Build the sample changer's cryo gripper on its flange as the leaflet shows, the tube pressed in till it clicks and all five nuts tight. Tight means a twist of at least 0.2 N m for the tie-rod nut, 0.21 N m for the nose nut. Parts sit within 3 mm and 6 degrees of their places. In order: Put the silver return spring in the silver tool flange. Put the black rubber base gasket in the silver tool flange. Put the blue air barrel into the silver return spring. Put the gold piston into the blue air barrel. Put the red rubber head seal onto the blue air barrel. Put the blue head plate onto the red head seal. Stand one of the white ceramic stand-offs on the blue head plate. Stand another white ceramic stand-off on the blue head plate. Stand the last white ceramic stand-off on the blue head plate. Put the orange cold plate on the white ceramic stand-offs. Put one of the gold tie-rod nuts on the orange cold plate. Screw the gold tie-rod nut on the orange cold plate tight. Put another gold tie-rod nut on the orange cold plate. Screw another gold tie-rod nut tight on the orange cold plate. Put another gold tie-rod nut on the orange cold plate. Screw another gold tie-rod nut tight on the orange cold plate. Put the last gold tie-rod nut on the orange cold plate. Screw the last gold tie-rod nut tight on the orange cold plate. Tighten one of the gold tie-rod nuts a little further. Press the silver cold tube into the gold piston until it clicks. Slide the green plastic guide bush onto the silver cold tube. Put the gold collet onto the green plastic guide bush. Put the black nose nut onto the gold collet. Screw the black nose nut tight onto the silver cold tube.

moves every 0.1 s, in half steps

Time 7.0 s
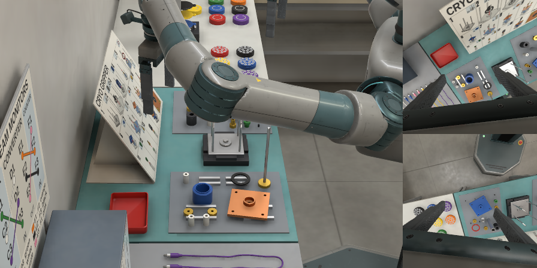C535 R558731720500600500466500406128e618679778 L475729612500600500534500594128e509676535

R502498500 L502498500
B497504500
B491514500
B483528500
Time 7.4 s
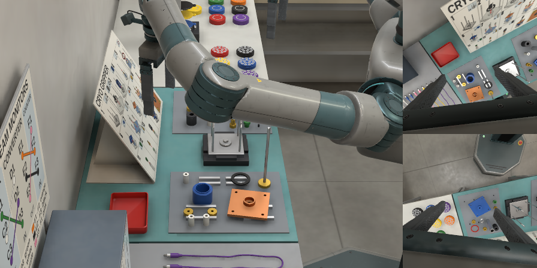C535 R559732717500600499466499406128e619679775 L475729609500600499534501594128e509675532

B476539500
B472546500
R502496491 B472546500
B475541500
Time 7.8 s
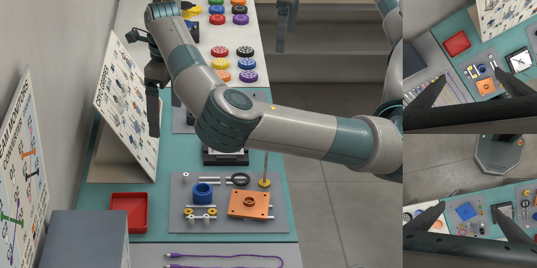C535 R564731693500600500466500406128e623679755 L480729585500600500534500594128e514675511

B481531500
B489518500
hold
hold
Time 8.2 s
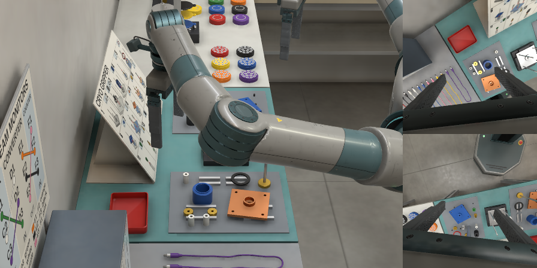C535 R565731686500600500466500406128e625679744 L482729578500600500534500594128e515676502

L503498503
hold
hold
hold
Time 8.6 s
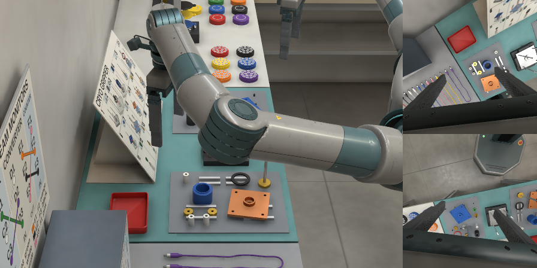C535 R565731686500600500466500406128e625679745 L482729578500600500534500594128e516676501

hold
hold
R487506507500506500460 L504484489
R470514513500514500460 L507466474
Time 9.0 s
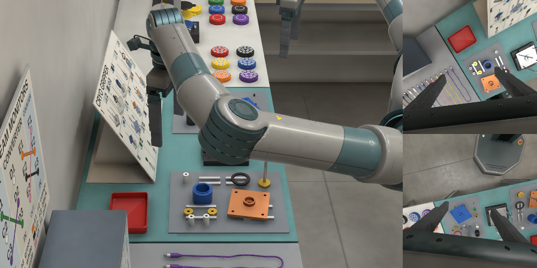C535 R565731687500600500466500406110e625679745 L482729578500600500534500594128e516675501

R443526521500528500460 L508438451
R422536529500538500460 L510416432
R404544537500546502464e448514489 L509400420e533464456
R397548543500548502500e442514486 L512392412e548444455
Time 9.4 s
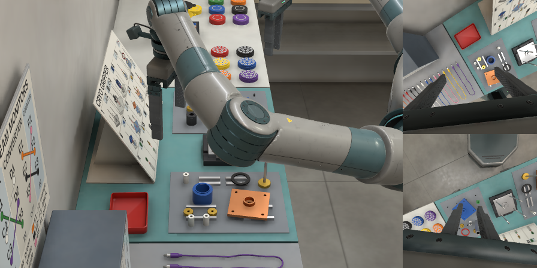C535 R551738692501600499446500416037e618681744 L483715567500600500534500594128e520672495

R393550546500550502500e439514483 L514394403e561430452
R391550546502552502500e434516479 L516400396e569430448
R391552546502552502500e429518476 L516416384e566450439
R391552544502552502500e427520473 L518436373e560476430
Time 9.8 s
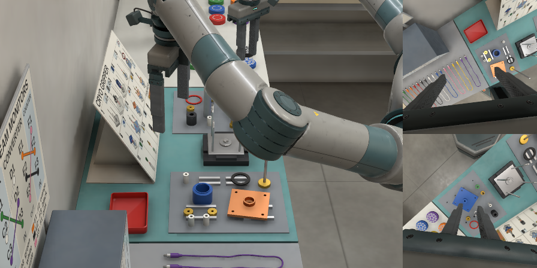C535 R533746699501600499424500435037e608683740 L485700550500600500534500594128e531661486

R389556545500552502500e426524471 L517462363e561492421
R391560544500550502500 L518480357e557510416
R401576542503546503500 L520492355e551526415
R415596535503540503500 L520496355e546538418
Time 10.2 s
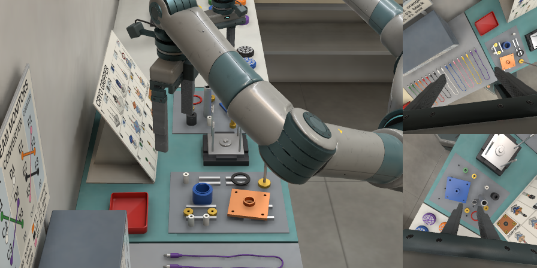C535 R515757706501600499409501458037e597688736 L488696527500600501534499594128e541662471

R440618525503530503500 L520498356e545542423
R463632516 L520498358e553528431
R484636510500508502500 L519498363e560516438
R497630503 L519498371e562504448
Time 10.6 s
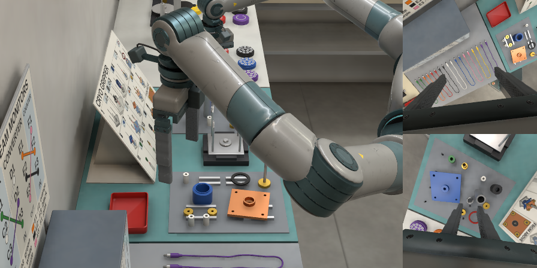C535 R509778708501600500405501468037e590697733 L491696504500600501534499594128e550668458

R500606502500502502500 L516496394e551498462
R502578502 L512498424e538496475
R502544502 L509498455e520494489
hold
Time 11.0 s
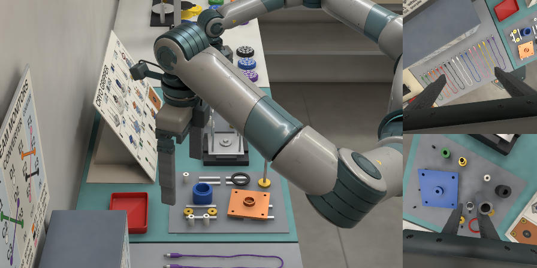C535 R509791708500600500405500468037e588705734 L493697491500600501534499594128e558668453

hold
R502500502
hold
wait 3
R504496501 L505494503
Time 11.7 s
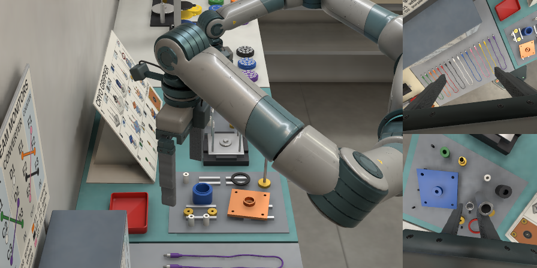C535 R509791708500600500405500468037e588705734 L493696491500600500534500594128e558668452

hold
hold
L504496501
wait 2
R502508500
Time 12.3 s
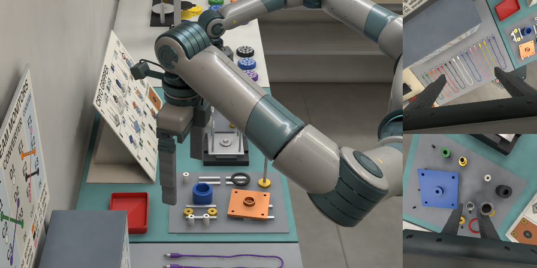C535 R509791708500600500405500468037e589705734 L493696491500600500534500594128e558667453

R502518500 L504498501
R502528500
R502530500
R502528500
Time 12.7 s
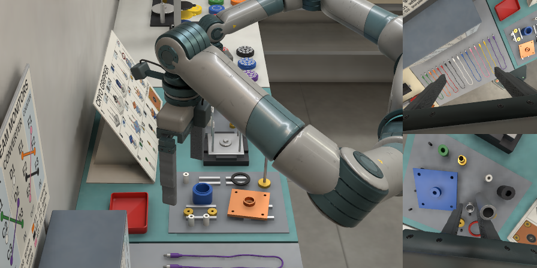C535 R509795708500600500405500468037e588707734 L493696491500600500534500594128e559668453

R502524500
hold
hold
R502502502
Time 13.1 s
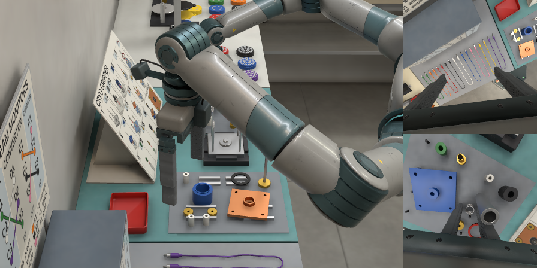C535 R509798708500600500405500468037e588709734 L493696491500600500534500594128e559668452

R502500502500500500475
hold
hold
hold
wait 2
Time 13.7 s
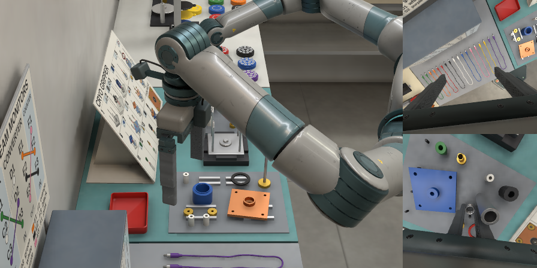C535 R509798708500600500405500468022e587709733 L493696491500600500534500594128e559668452

R502480500
R502458500
R502422500
R504392501
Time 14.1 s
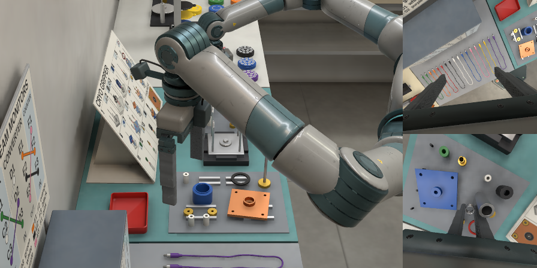C535 R509791708500600500405500468022e588706734 L493696491500600500534500594128e559668452

R502370502
R504362499
R505370493e504434489
R506388482
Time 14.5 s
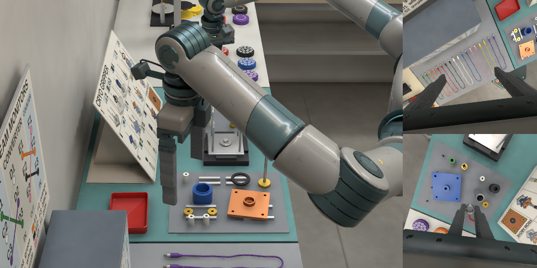C535 R509769708500600500405500468022e590696734 L493696491500600500534500594128e559668452

R510420453
R516452421500502500500
R521476389
R525488372500504500500
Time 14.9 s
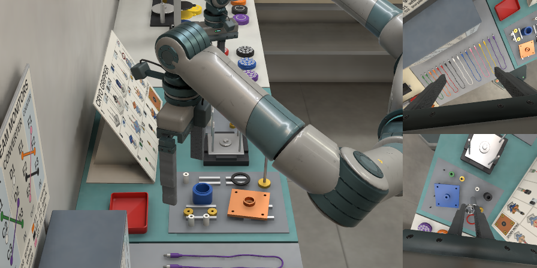C535 R511761697500600500405500469022e589690731 L493696491500600500534500594128e558668453

R527494361
R529496359498504498500e456478458
R528496357
R529496359498504498500
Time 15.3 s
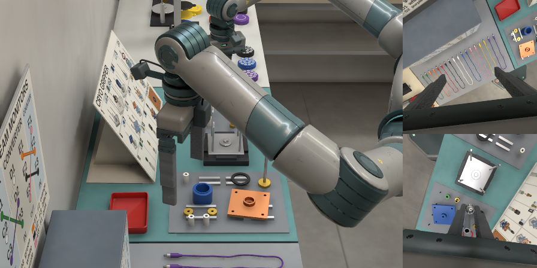C535 R516761671500600501404500471022e583686725 L493696491500600500534500594128e558667453

R529500369
R524510384
R519538416498502500500
R511568448e466530477
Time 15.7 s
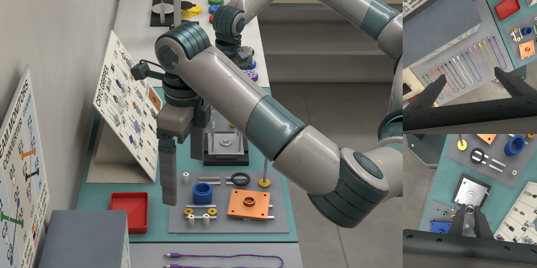C535 R519762654500600501404501472022e575684717 L493696491500600500534500594128e558667453

R507598476e473548489
R505612493
R504600499
R504576499
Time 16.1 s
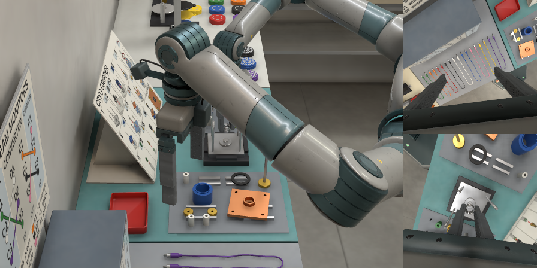C535 R520781651501600500404501473022e572693716 L493696491500600500534500594128e558667453

R504542499
hold
R502506502
hold
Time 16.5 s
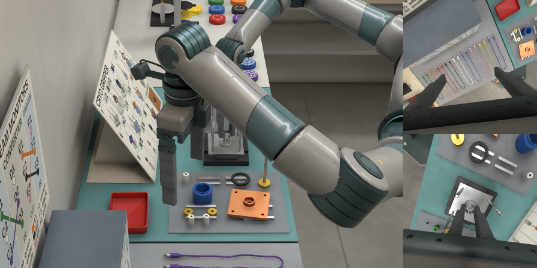C535 R520785651500600500404500473022e571696716 L493696491500600500534500594128e559668453

hold
hold
R502502502
R500508502
R500514502
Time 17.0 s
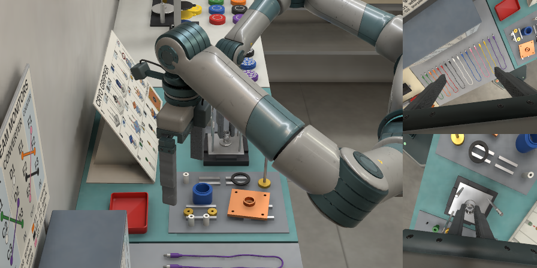C535 R520785651500600500404500473022e571696716 L493696491500600500534500594128e558667453

R502516502
R502516502
R502514502
hold
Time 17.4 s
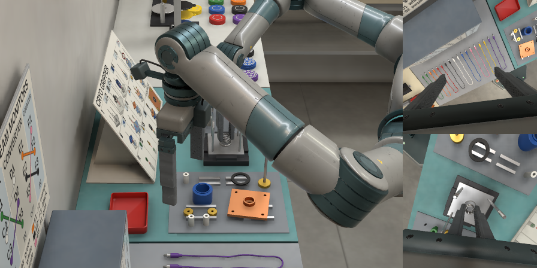C535 R519788651500600500404500473022e570698716 L493696491500600500534500594128e558667453

hold
hold
hold
R504500499500500500510
hold
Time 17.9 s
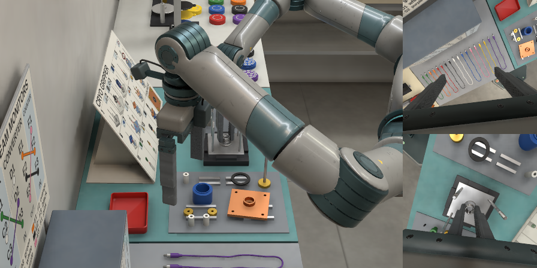C535 R519789652500600500404500473022e570699716 L493696491500600500534500594128e558667453

hold
R502498502
R502488502
R502472502
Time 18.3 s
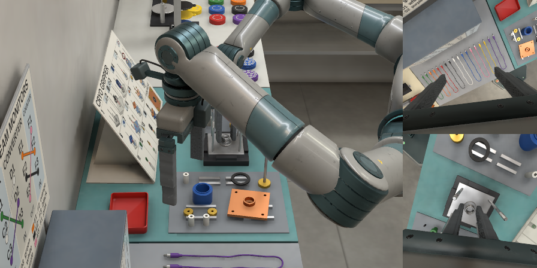C535 R520789651500600500404500473032e570699716 L493696491500600500534500594128e558668453

R502444502
R502412502e509448496
R502386502
R502370500
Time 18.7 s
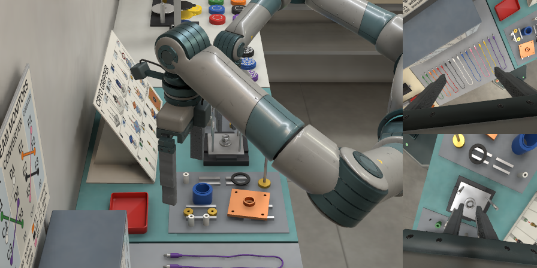C535 R520777652500600500404500473032e572691716 L493696491500600500534500594128e559667453

R503376495500506500500
R507394484500516500500
R511428473500528500534
R514462460500538500500e489464470
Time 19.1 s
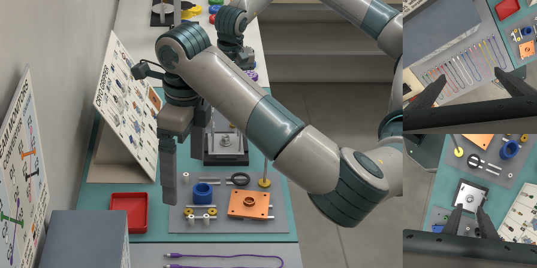C535 R520759649500600500402500480053e574682715 L493696491500600500534500594128e558667453

R515494454500544500500
R516514450500548500500
R518526449500550500500
R518530449500550500500
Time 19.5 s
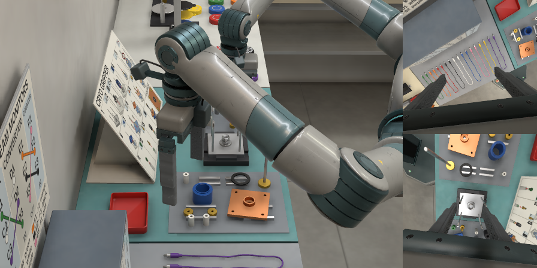C535 R522760641500600500400500506066e571678710 L493696491500600500534500594128e558667453

R516532450500550500500
R516534450500548500500
R516534450498550500500e473498461
R518534449498550500500e475498460
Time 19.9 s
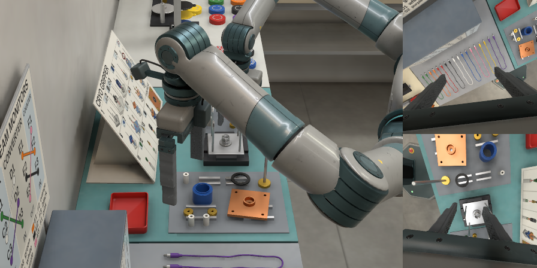C535 R524766633500600500406500534066e567678704 L493696491500600500534500594128e558667453

R518532449500550500500
R518532449500548500500
R516534450500548500500
R516540450498550502500
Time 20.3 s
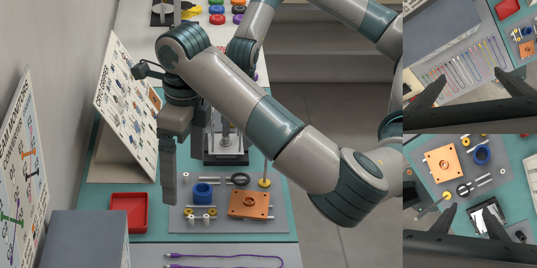C535 R527771625501600501419500559066e563678697 L493696491500600500534500594128e558667453

R516554451498548502500
R515570456500542500500
R511578467500532500500
R507570478500520500500
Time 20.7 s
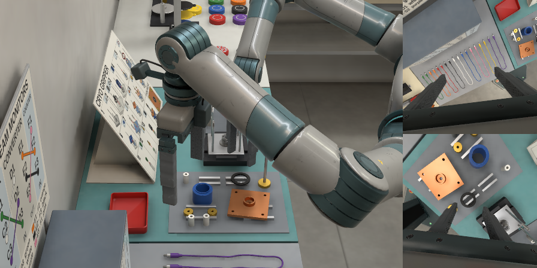C535 R529782617500600501436500577066e558681690 L493696491500600500534500594128e558667453

R504550491
R503526497
hold
hold
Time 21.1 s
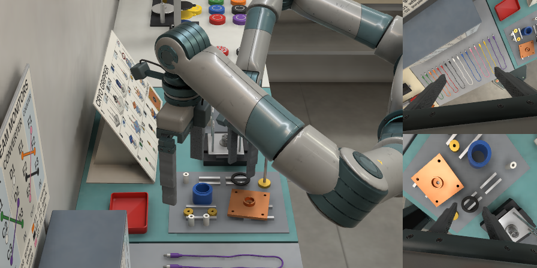C535 R529788616500600500439500579066e556685688 L493696491500600500534500594128e558667453

hold
hold
R502510502
R502524502e493514495
R502536502e490520494
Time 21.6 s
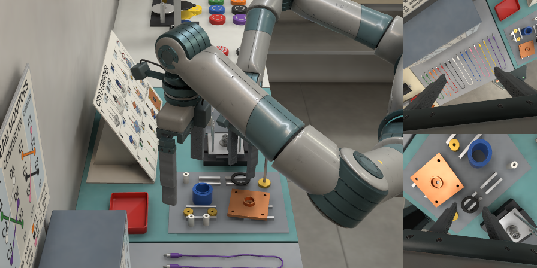C535 R529790616500600500439500579066e556686688 L493696491500600500534500594128e558667453

R500538502
R502536500
R502530502
R502520500
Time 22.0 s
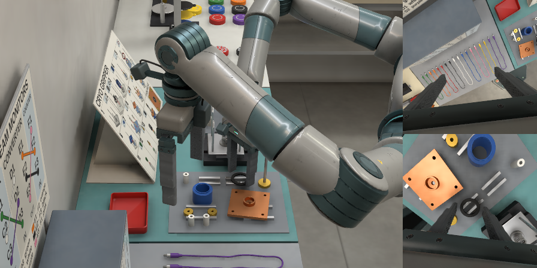C535 R529796616500600501439500579066e554690687 L493696491500600500534500594128e558667453

hold
hold
hold
R502498502498500500472
